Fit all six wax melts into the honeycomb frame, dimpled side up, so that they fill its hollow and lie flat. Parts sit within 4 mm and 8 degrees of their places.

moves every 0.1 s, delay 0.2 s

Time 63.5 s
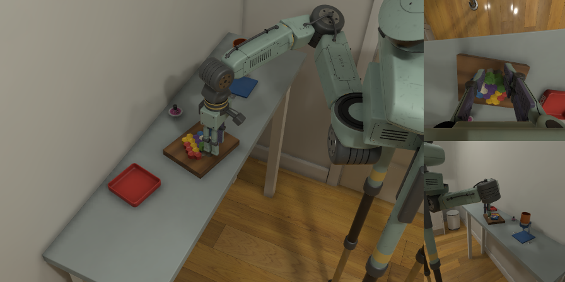C546 R503756497500600500449500414038e577692548

R500508500
R500509500
R500509500
R500508500
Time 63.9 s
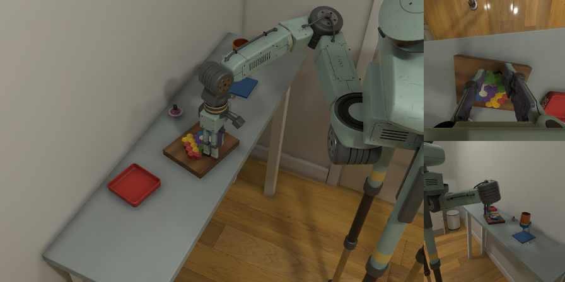C546 R502759496500600500448500414038e576693548

R500507500
R500505500
R500503500
hold
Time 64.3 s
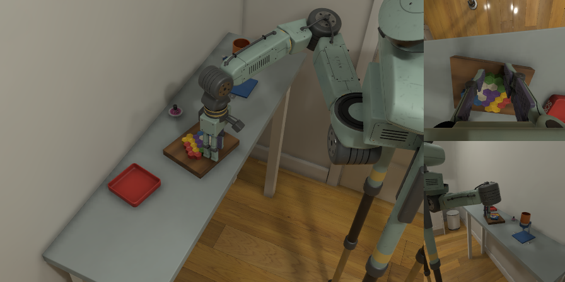C546 R502762496500600500448500414038e576695548

hold
R500501500500500500510
R500501500500500500506
hold
hold
